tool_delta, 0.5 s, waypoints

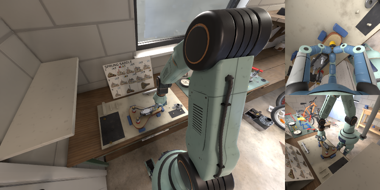R 119 618 395, 0 100 0, 44 0 -90, 7, tips 0 -11 133, 10 5 133, -10 6 133. Base. Head -22 51. Camera 709, 0 77 63, 100 0 0

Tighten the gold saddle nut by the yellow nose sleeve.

R499500501500500442510t500495500i504503500m495503500 E500500
